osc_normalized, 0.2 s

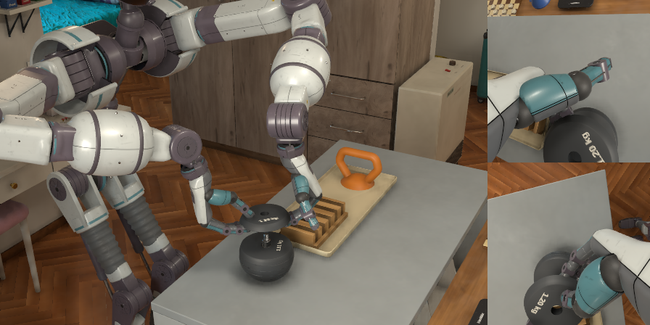R 607 -211 165, 64 61 -47, -34 -32 -88, 11, tips 19 43 151, 35 74 155, 6 75 157. L 681 -146 155, -37 -35 -86, -62 -60 51, 0, tips 124 -79 91, 29 -65 152, 6 -63 151. Base. Camera 1369 -1358 1004, -49 75 -45, 84 54 -3

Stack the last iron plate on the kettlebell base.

[0.000, -0.007, -0.058, 0.000, 0.000, 0.000, 1.00, 0.000, 0.000, 0.000, 0.000, 0.000, 0.000, 0.000, 0.000, 0.000, -0.001, -0.005, -0.058, 0.004, 0.000, -0.002, 1.00, 0.000, 0.000, 0.000, -0.001, 0.034, -0.020, 0.003, 0.017, -0.020, 0.000, 0.000, 0.000]
